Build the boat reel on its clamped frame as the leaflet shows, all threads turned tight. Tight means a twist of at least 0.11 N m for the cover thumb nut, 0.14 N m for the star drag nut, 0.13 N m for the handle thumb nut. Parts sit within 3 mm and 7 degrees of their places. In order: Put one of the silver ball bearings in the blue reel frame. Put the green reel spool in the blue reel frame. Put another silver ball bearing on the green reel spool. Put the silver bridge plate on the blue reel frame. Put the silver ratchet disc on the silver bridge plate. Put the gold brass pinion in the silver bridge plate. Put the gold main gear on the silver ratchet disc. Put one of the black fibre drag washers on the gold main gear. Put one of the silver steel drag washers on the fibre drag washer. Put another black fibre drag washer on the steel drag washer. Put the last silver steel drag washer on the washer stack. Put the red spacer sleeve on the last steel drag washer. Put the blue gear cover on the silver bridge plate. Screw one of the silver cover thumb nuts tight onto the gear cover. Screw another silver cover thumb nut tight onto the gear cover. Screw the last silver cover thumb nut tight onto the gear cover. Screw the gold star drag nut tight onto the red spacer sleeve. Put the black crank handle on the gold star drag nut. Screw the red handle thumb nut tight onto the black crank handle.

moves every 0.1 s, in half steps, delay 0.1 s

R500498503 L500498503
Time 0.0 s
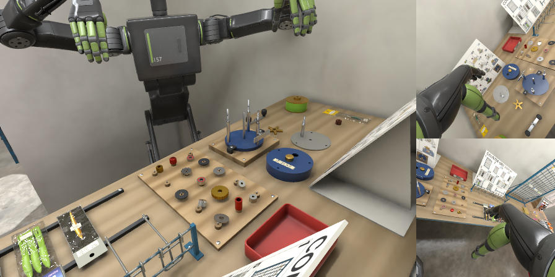C530 R430524413499600500529500404096t515488623i521606624m504606625r487607622l472604602e354508447 L553519431500600500471500596096t515512623i521394624m504394625r487393622l472396602e576515509

B502497503
B506489511
B512478522
B518468533
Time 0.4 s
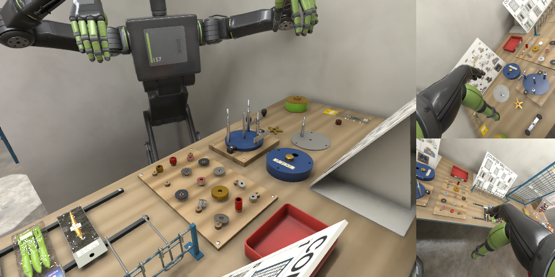C530 R431524411499600500532500405096t515488623i521606624m504606625r487607622l472604602e354508444 L554519432499600499469500595096t515512623i521394624m504394625r487393622l472396602e574515509

B524459542
B528452549
B531447554
B532446556
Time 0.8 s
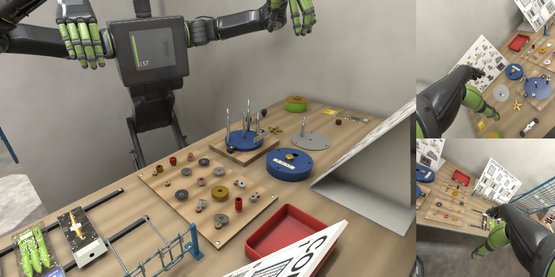C530 R432524393500600500544500410096t515488623i521606624m504606625r487607622l472604602e352508419 L551519429500600500457500590096t515512623i521394624m504394625r487393622l472396602e563515509

R501498502 B532446556
B531448555
B529452551
B524458543
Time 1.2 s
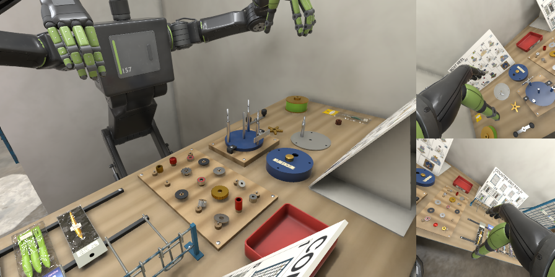C530 R439524371499600500558500419096t515488623i521606624m504606625r487607622l472604602e356508383 L550519427500600500442500582096t515512623i521394624m504394625r487393622l472396602e548515509

B519466534
B513476525
B508487514
hold
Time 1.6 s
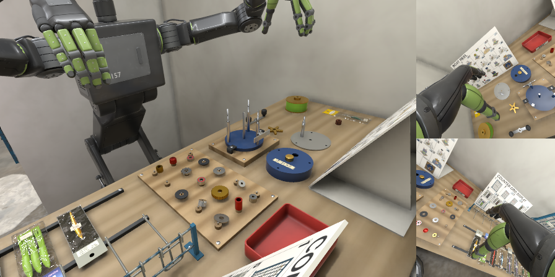C530 R444525359500600500566501425096t515488623i521606624m504606625r487607622l472604602e362508361 L549519426500600500435500576096t515512623i521394624m504394625r487393622l472396602e539515507

hold
L500498503
hold
hold
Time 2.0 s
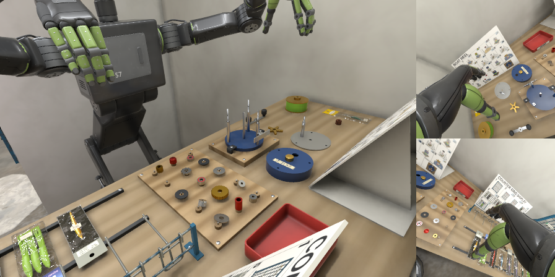C530 R445524360499600500566500425096t515488623i521606624m504606625r487607622l472604602e362508359 L550519427500600499435500576096t515512623i521394624m504394625r487393622l472396602e538515507

hold
hold
hold
hold
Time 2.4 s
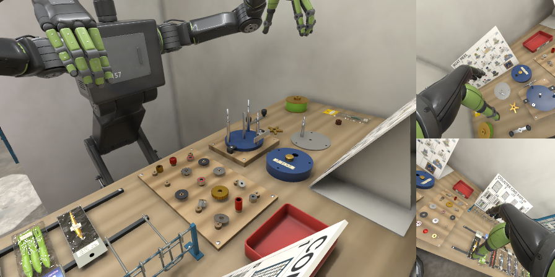C530 R445524359499600500566500425096t515488623i521606624m504606625r487607622l472604602e362508359 L550519426500600500435500576096t515512623i521394624m504394625r487393622l472396602e538515507

hold
Rm500499500
Ri498500500m500488501r500494501l500499500
Ri496500500m500457488r500467498l502482507
Ri495500500m502442464r502439474l505451500
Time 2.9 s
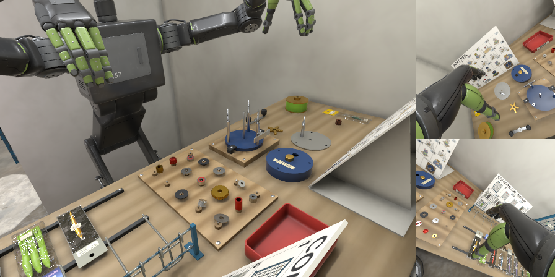C530 R445524359499600500566500425096t515488623i521606624m504603626r487605622l472604602e362508359 L550519426500600500435500576096t515512623i521394624m504394625r487393622l472396602e538515507

Rm502457455r502445453l507438474
Ri498500500m502481466r504471452l505457454
Rr502493474l503486462
Rm500498493r500499492l501500481
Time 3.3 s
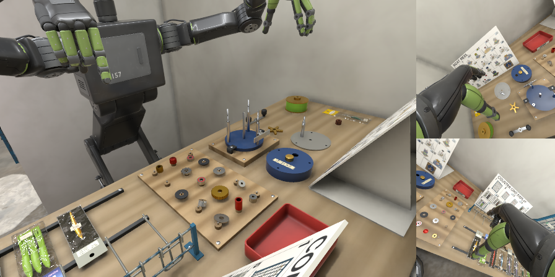C530 R445524359499600500566500425072t515488623i516604624m506545582r490541579l478539580e362508359 L550519426500600500435500576096t515512623i521394624m504394625r487393622l472396602e538515507

Rm500500495r500500495l501501493
R504508502500498500500t500510501i500490501m500500497r500501495 L498506501500504500500
R516526505500494500500t500512501i500489501 L501522502500512500500
R532550506500488500500t500513501i500487500 L504540502500520500500
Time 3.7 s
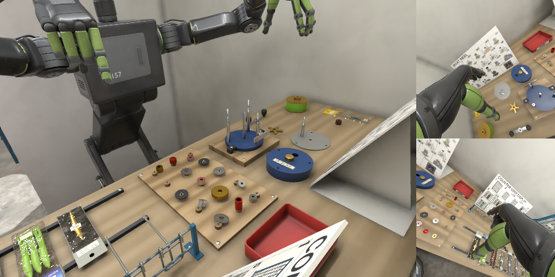C530 R445525359499600500566500425068t515490624i515603625m506544574r490540567l479539560e362508359 L550520426500600500436500576096t515512623i521394624m504394625r487393622l472396602e538515507

R545570507500484500500t500510496i499487489 L508556501500530500500
R551582510500482500500t500511490i500486484 L508568501500536500500
R555586512499480498500t501513483i501489485 L508572501500536500500
R555588512500480497500t501510486i502490492 L508572501500536500500
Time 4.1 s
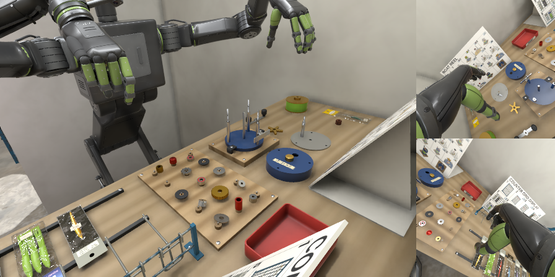C530 R454539361499600500574501433040t515507621i515582615m506543574r490540566l479539560e367514357 L551531426500600500453500588096t515512623i521394624m504394625r487393622l472396602e539523512

R554586510500480497500t501511492i501497498 L506572501500538500500
R555586507500480500500t500508497i500495499 L506570501500538500500
R556588509500480500500t500503499i501494499m500500499 L506570501500536500500
R556586509500480497500t499498500i500497500m501500500e540538498 L506560501500530500500
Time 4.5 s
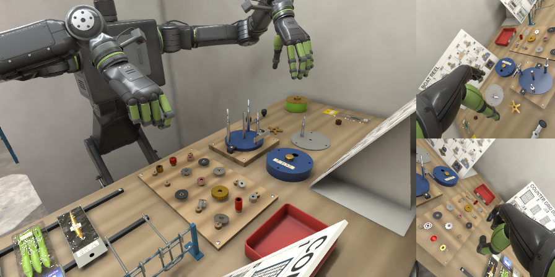C530 R467559363499600500584501445023t517521607i517574608m506543574r490540566l479539560e374523355 L553548426500600500479500598096t515512623i521394624m504394625r487393622l472396602e539531517

R554586510500480497500t500501500e540538501 L503544500500524500500e498514501
R553586508499480498500t500502499i500497499e542540504 L501526502500516500500e500506503
R553584508499482498500t501510497i502490496m500500497r500500497l500500498 L500510500
R546574506499484498500t501501500i500501500m499500500r499500500l500499500
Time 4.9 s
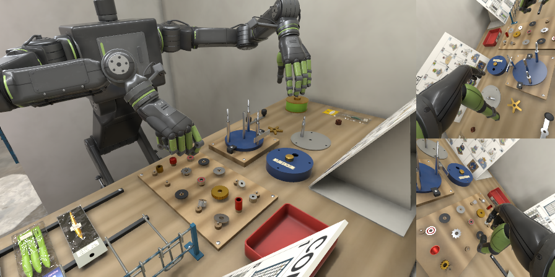C530 R480578364499600500591501459020t516522606i517570607m507543574r490540566l479539560e384532355 L555558426500600500498500600096t515512623i521394624m504394625r487393622l472396602e538534518

R534552505500488497500t500499501r500500501l500500501
R520532503500492497500l500500501
hold
R500500500499500498500
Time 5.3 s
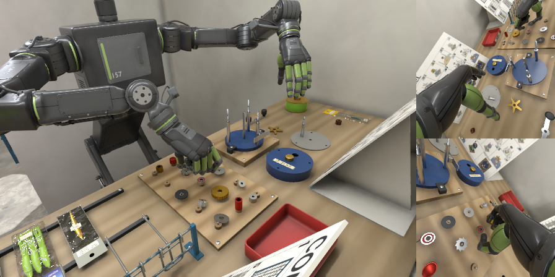C530 R488591366499600500595501468018t517524606i517570607m506543574r490540566l479539560e390538357 L555558426500600500498500600096t515512623i521394624m504394625r487393622l472396602e538534518

R497498500
hold
hold
hold
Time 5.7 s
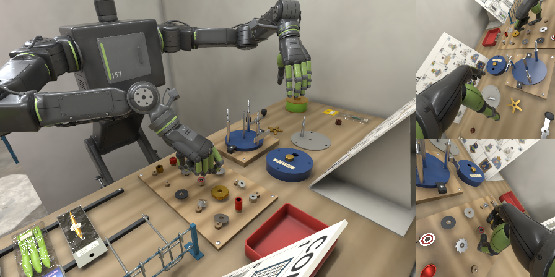C530 R488591366500600500595500468019t517524606i517571607m506543574r490540566l479539560e391539357 L555558426500600500498500600096t515512623i521394624m504394625r487393622l472396602e538534518

hold
hold
R494496499 L494496502
R494494499 L493494500
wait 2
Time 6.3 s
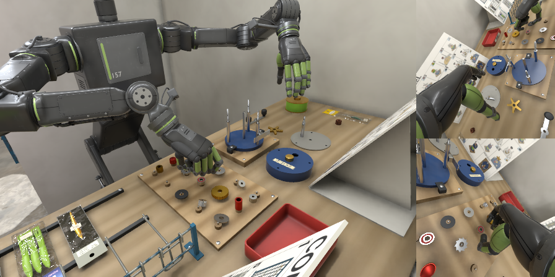C530 R488591365500600500595500468019t517524606i517571607m506543574r490540566l479539560e390538357 L554558426500600500498500600096t515512623i521394624m504394625r487393622l472396602e538534518

hold
R502512499
R502526496
R500530497
R499526498
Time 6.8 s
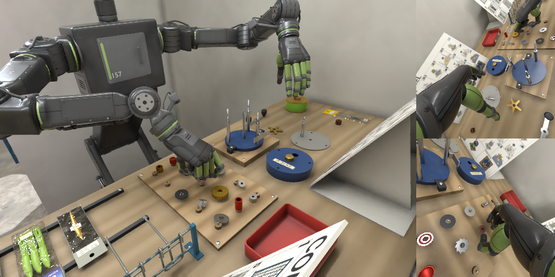C530 R488595365500600500595500468019t517524606i517571607m506543574r490540566l479539560e391540357 L555558426500600500498500600096t515512623i521394624m504394625r487393622l472396602e538534518

R498522501
R497516500
hold
hold
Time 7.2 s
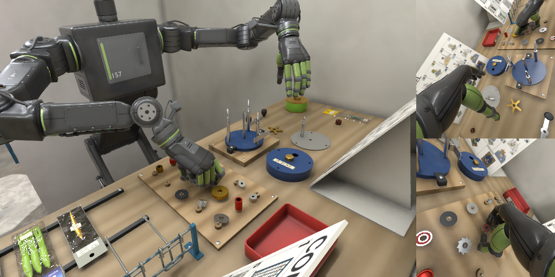C530 R488599365500600500595500468019t517524606i517571607m506543574r490540566l479539560e391542357 L554558426500600500498500600096t515512623i521394624m504394625r487393622l472396602e538534518

R498498501
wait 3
Rt501505500i501495500
hold
Ri500495500
Ri500495500
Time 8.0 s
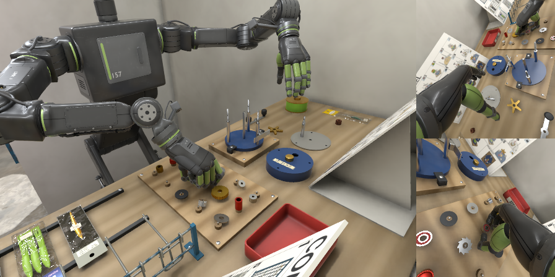C530 R488599365500600500595500468014t517527607i518567607m506543574r490540566l479539560e391542357 L554558426500600500498500600096t515512623i521394624m504394625r487393622l472396602e538534518

Rt500501500i500495500
Rt500502500i501495500
Rt500503500i501495500
Rt500500499i500499499
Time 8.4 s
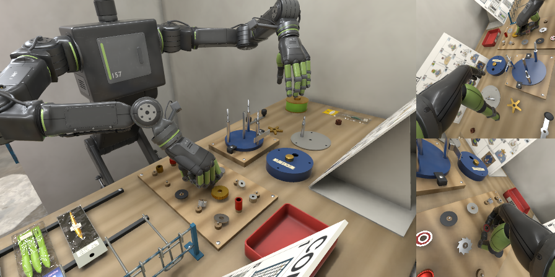C530 R488599365500600500595500468009t517529607i518562608m506543574r490540566l479539560e391542357 L554558426500600500498500600096t515512623i521394624m504394625r487393622l472396602e538534518

Rt500502498i500497498m500500498r500500498l500500498
Rt500503498m500500497r500500497l501500497
R497494500t501504499i501496499m500500497
R497486500m500500497r500500497l501501497
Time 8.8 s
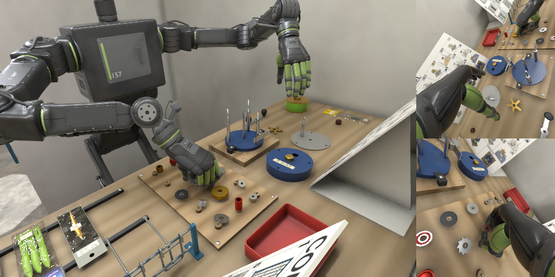C530 R488599365500600500595500468008t517530606i518562607m506543572r490540564l479539558e391542357 L554558426500600500498500600096t515512623i521394624m504394625r487393622l472396602e538534518

R497480500m500500497r500500497
R498478501m500500497l500500498
R498478501i500495498m500500497r500500497l500500498
R497480500
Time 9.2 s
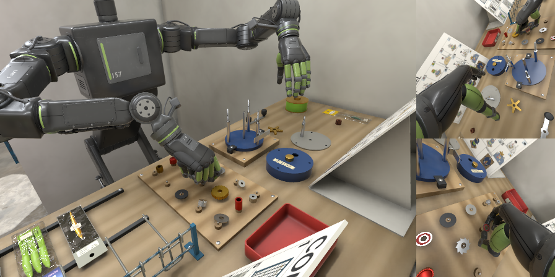C530 R488596365500600500595500468007t518531606i518562608m506543568r491540561l479540555e391541357 L554558426500600500498500600096t515512623i521394624m504394625r487393622l472396602e538534518

R496484501m500500497l500501498
Rm500501498r499501499
R497496500
hold
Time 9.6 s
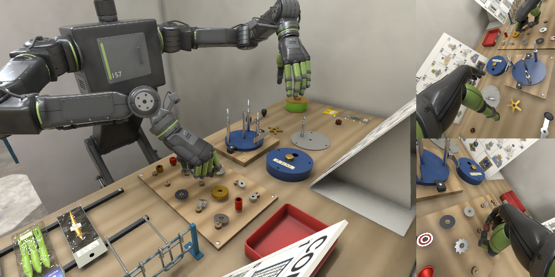C530 R488593365500600500595500468007t518531607i518562608m506544565r490540559l479541553e391540357 L554558426500600500498500600096t515512623i521394624m504394625r487393622l472396602e538534518

Rt499502499r500501499
R502488506
R509468516
R518444529500504500500
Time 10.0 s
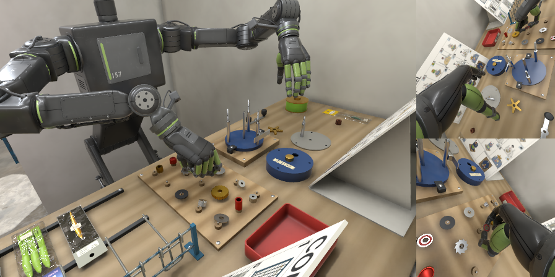C530 R489592366500600500595500468007t518531607i518562608m506544565r490542558l479541552e391539357 L554558426500600500498500600096t515512623i521394624m504394625r487393622l472396602e538534518

R527426540500506500500
R530414548500506500500
R532414551500506500500
R537418555500506500500
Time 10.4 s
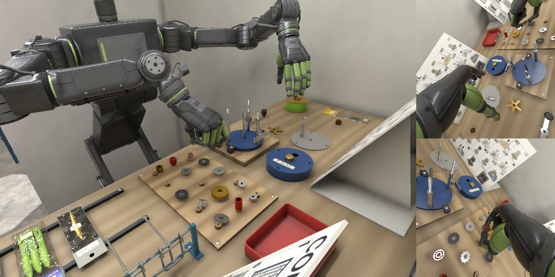C530 R495576374500600500593500464007t518531607i518562608m506544565r490542558l479541552e399532358 L555558426500600500498500600096t515512623i521394624m504394625r487393622l472396602e538534518

R542426561498506501500
R547440572498506501500
R552456578500506500500
R554474582500508500500
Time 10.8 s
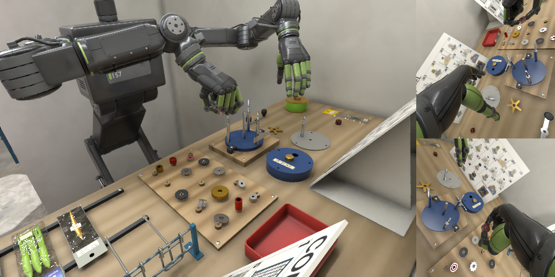C530 R506561389500600500591500459007t518531607i518562608m506544565r490542558l479541552e413523363 L555558426500600500498500600096t515512623i521394624m504394625r487393622l472396602e538534518

R556490583499508498500
R553510580499506498500
R544534567502506499500
R529546546502506499500
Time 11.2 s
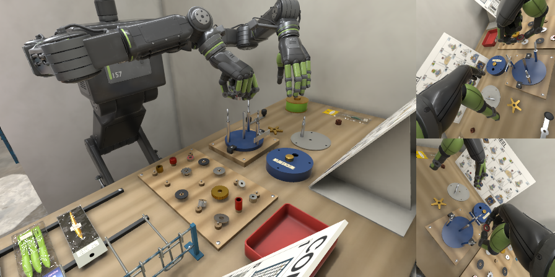C530 R518561406499600500589500455007t518531607i518562608m506544565r490542558l479541552e430520375 L555558426500600500498500600096t515512623i521394624m504394625r487393622l472396602e538534518

R512546521499504498500
R500532503499502498500
hold
R496500501
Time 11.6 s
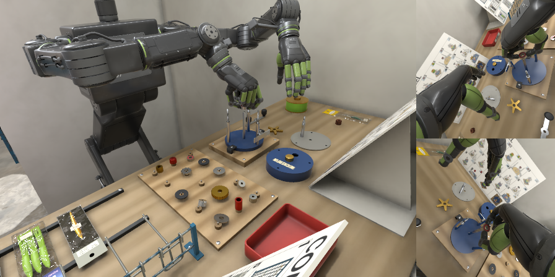C530 R521570410500600500588500452007t518531607i518562608m506544565r490542558l479541552e435524380 L555558426500600500498500600096t515512623i521394624m504394625r487393622l472396602e538534518

hold
R498498501
L498498501
hold
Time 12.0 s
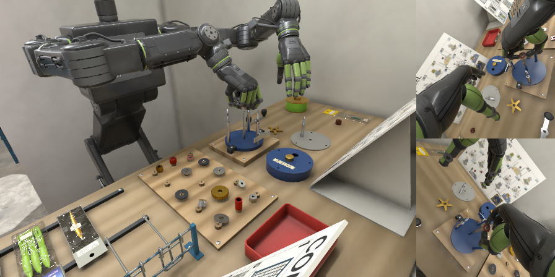C530 R521570410500600500588500452007t518531607i518562608m506544565r490542558l479541552e435524380 L555558426500600500498500600096t515512623i521394624m504394625r487393622l472396602e538534518

hold
R497496502
R498498504
R498500504
R497504502
R498512501
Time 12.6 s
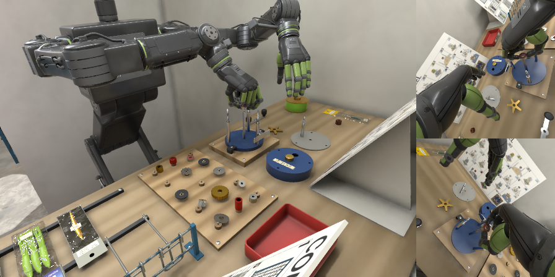C530 R521571411500600500588500452007t518531607i518562608m506544565r490542558l479541552e435524380 L555558426500600500498500600096t515512623i521394624m504394625r487393622l472396602e538534518

R498520501
R497514500
hold
hold
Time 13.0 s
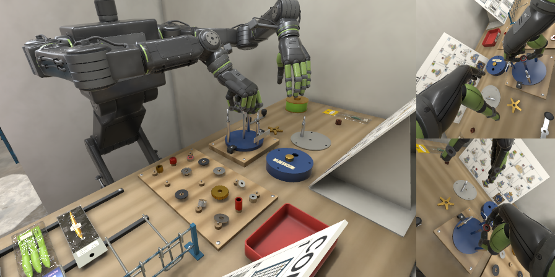C530 R522574411500600500588500452007t517531607i518562608m506544565r490542558l479541552e436526380 L555558426500600500498500600096t515512623i521394624m504394625r487393622l472396602e538534518

hold
R497518502
R497540502
R497554502
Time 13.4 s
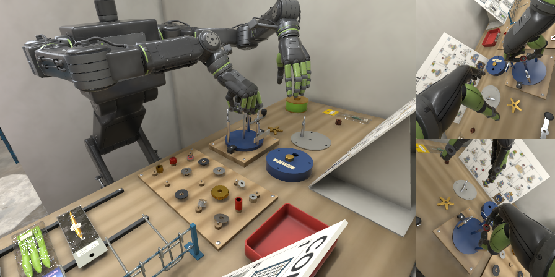C530 R521576411500600500588500452007t517531607i518562608m506544565r490542558l479541552e436527380 L555558426500600500498500600096t515512623i521394624m504394625r487393622l472396602e538534518

R497554502
R497542502
R497528502
hold
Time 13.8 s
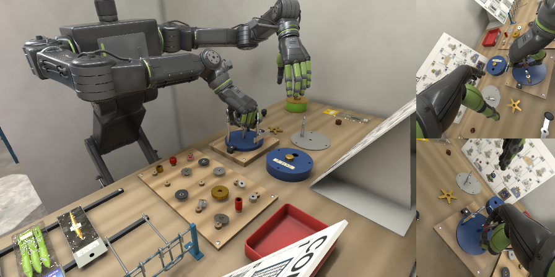C530 R521587411500600500588500452007t517531607i518562608m506544565r490542558l479541552e436533380 L555558426500600500498500600096t515512623i521394624m504394625r487393622l472396602e538534518

R497504502
hold
hold
Rt501501499i501496498
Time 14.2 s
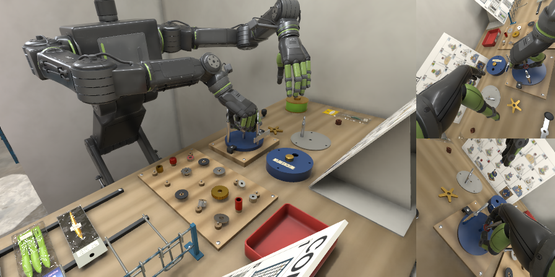C530 R521589411500600500588500452007t517531607i518562608m506544565r490542558l479541552e436534380 L555558426500600500498500600096t515512623i521394624m504394625r487393622l472396602e538534518

Ri500499500
Rt500499500i500501500
Rt500496500i500503500
Rt499494500i499504499
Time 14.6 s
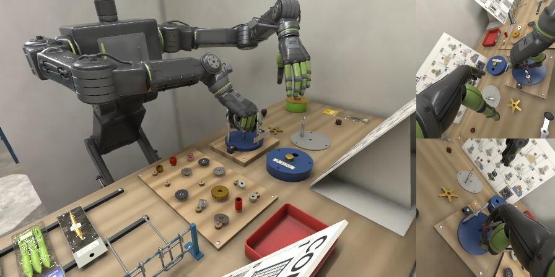C530 R521589411500600500588500452008t517531606i518563609m506544565r490542558l479541552e436534380 L555558426500600500498500600096t515512623i521394624m504394625r487393622l472396602e538534518

Rt499494501i499507499m500499504r500500502l500499502
R497496500t499497500i499505499m500498506
Ri500502500m500498507r500499506l500499505
R497494500t500501499m500499507
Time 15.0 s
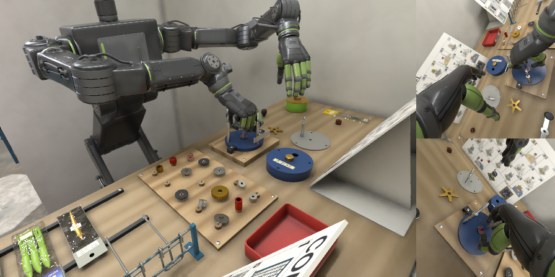C530 R521589411500600500588500452017t516524607i517570608m506543568r490541559l478540554e436534380 L555558426500600500498500600096t515512623i521394624m504394625r487393622l472396602e538534518

R497482500m500501506r500499505l501500504
R497466500m500502506r500500502l500500502
R497448500m500503504r500500502
R497436500m500501501l500500501
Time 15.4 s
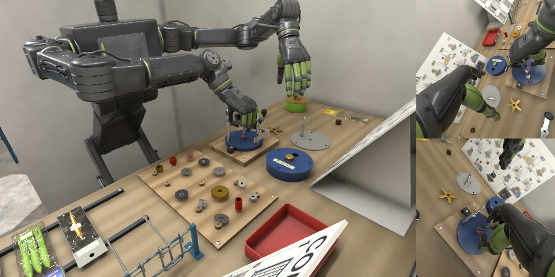C530 R521585411500600500588500452017t516525606i517569608m506543576r490540565l479539559e436532380 L555558426500600500498500600096t515512623i521394624m504394625r487393622l472396602e538534518

R497430500m500500498
R497432500e502474503
R497446500m500500498
R497462500m500500498
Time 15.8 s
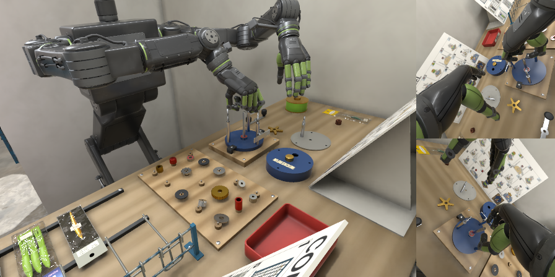C530 R521571411500600500588500452017t516525606i517569608m506544576r490540566l478539560e435525380 L555558426500600500498500600096t515512623i521394624m504394625r487393622l472396602e538534518

R498478501
hold
hold
hold
